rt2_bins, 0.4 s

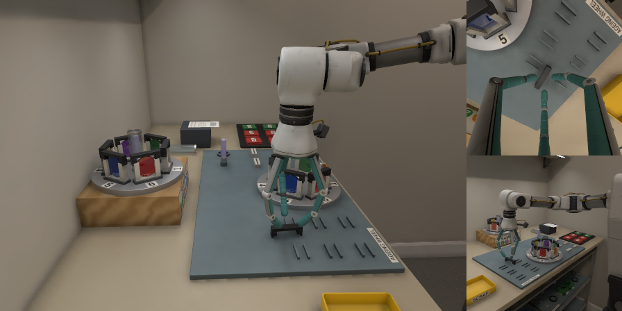R 558 18 57, 0 0 -100, -11 99 0, 38, tips 0 -25 200, 22 13 199, -22 13 200. Base. Camera 679 570 414, -2 -93 -37, -100 2 0

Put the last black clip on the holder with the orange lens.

0 127 128 116 128 128 128 217 128 132 128 121 124 128 131 126 128 128 128 128
